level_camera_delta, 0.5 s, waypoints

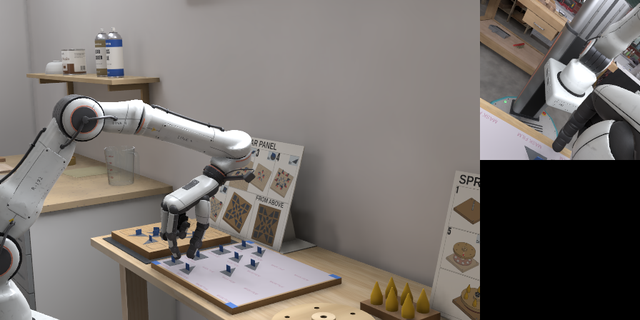R -153 504 1605, -10 99 -6, -87 -12 -48, 4, tips 21 48 177, 23 85 178, 9 62 105, -14 57 94, -30 55 85. Base. Camera 563, 0 17 99, 100 3 0

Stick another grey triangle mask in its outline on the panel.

R506504489500505500499t500500500i500500500m500500500r500500500l500501499 B500500500
